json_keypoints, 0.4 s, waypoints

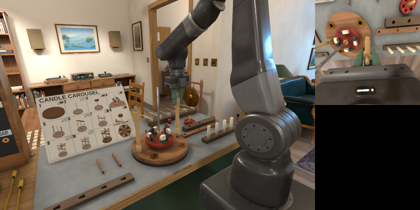R 472 -28 1090, -1 0 -100, 1 -100 0, 23. Base. Camera -129 443 1319, 82 -49 -31, -53 -85 -4
{"arm": {"points": [473.1, -28.3, 1210.2, 471.9, -6.8, 1090.2, 472.4, -49.5, 1090.2]}, "base": [0.0, 0.0, 0.000]}

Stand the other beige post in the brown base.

{"arm": {"points": [471.4, -27.8, 1194.8, 471.5, -18.1, 1074.8, 471.7, -38.1, 1074.9]}, "base": [0.1, 0.0, 0.000]}
